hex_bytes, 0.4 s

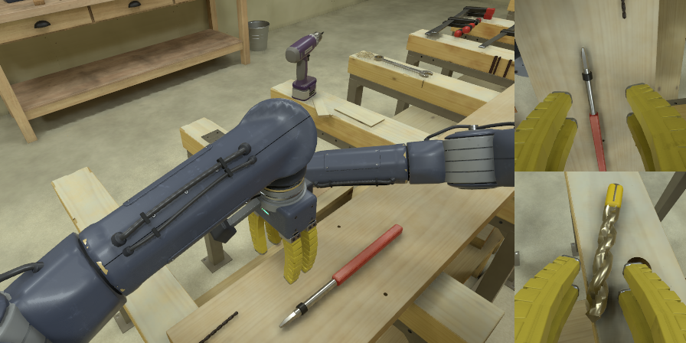R -17 648 785, -29 67 69, 92 0 39, 40. L 18 468 372, 2 100 5, -63 -3 78, 50. Camera 668, -3 62 79, 100 5 0

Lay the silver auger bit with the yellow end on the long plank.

9A08309B483E8747CCA558027FF8008008007FF8DD
